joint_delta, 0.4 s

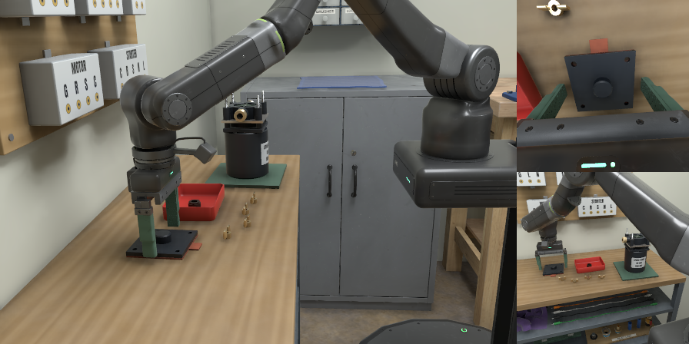R joints -37 68 46 0 65 43, 649 364 23, 0 0 -100, 10 100 0, 110. Torso joints 458. Camera 439 1136 370, 6 -95 -30, -100 -5 -3

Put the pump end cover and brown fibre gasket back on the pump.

R500509501500488500500
